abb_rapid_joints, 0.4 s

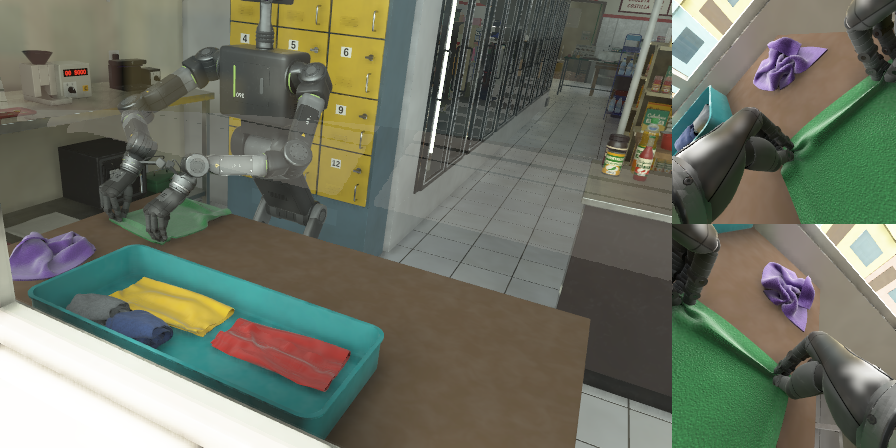R joints 59 22 -77 76 27 -64 66, 588 -89 817, 3 0 -100, 100 -5 3, 0, tips 16 36 125, 21 50 126, 6 51 125, -12 47 122, -28 49 110. L joints 49 17 -52 68 30 -56 25, 615 91 818, 3 -1 -100, -96 27 -3, 0, tips 14 -38 125, 22 -52 126, 1 -51 126, -12 -47 122, -28 -49 109. Torso joints 332. Base. Camera 1634 1128 1463, -83 -40 -38, -46 88 9
T_ROB_R: MoveAbsJ [59.4,21.9,-77.1,76.3,26.8,-63.6,66.0], vmax, fine, tool0;
T_ROB_R: g_MoveTo 0.0;
T_ROB_R: Set_thumb [16.5,36.5,124.7];
T_ROB_R: Set_index [21.4,50.3,125.7];
T_ROB_R: Set_middle [6.3,50.6,125.3];
T_ROB_R: Set_ring [-12.5,47.2,121.6];
T_ROB_R: Set_little [-28.0,49.1,109.5];
T_ROB_L: MoveAbsJ [49.1,16.9,-51.9,68.0,30.0,-56.3,24.6], vmax, fine, tool0;
T_ROB_L: g_MoveTo 0.0;
T_ROB_L: Set_thumb [14.2,-38.3,125.3];
T_ROB_L: Set_index [21.8,-52.0,126.2];
T_ROB_L: Set_middle [1.3,-50.6,125.7];
T_ROB_L: Set_ring [-12.2,-46.8,121.6];
T_ROB_L: Set_little [-27.9,-48.9,109.2];
Set_torso [332.4];
Set_base [0.0,0.0,0.0];

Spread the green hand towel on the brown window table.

T_ROB_R: MoveAbsJ [60.2,23.1,-76.8,79.6,27.5,-65.2,65.0], vmax, fine, tool0;
T_ROB_R: Set_thumb [19.7,74.1,105.6];
T_ROB_R: Set_index [19.0,28.7,115.4];
T_ROB_R: Set_middle [5.2,40.5,120.1];
T_ROB_R: Set_ring [-12.4,47.7,121.9];
T_ROB_R: Set_little [-27.9,49.8,109.5];
T_ROB_L: MoveAbsJ [48.7,18.4,-51.5,72.7,28.5,-59.8,27.1], vmax, fine, tool0;
T_ROB_L: Set_thumb [20.2,-79.0,104.2];
T_ROB_L: Set_index [18.8,-28.0,114.2];
T_ROB_L: Set_middle [4.7,-39.5,119.7];
T_ROB_L: Set_ring [-12.2,-46.9,121.7];
T_ROB_L: Set_little [-27.8,-48.8,109.3];
